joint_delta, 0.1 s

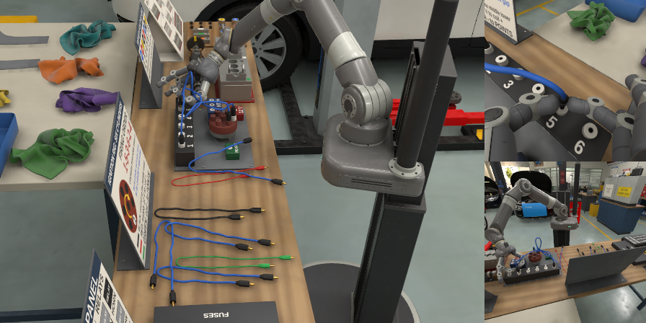R joints 55 53 20 86 31 66 -55, 675 -236 108, 53 62 -58, 77 -63 3, 9, tips 0 -20 157, 30 94 176, 0 12 159, -30 94 176. Torso joints 812. Base. Camera 198 1501 1171, 11 -79 -60, -99 -17 3

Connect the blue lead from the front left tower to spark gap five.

R499507500500502492498491t500516492i500500500m500476485r500500500 B500500500
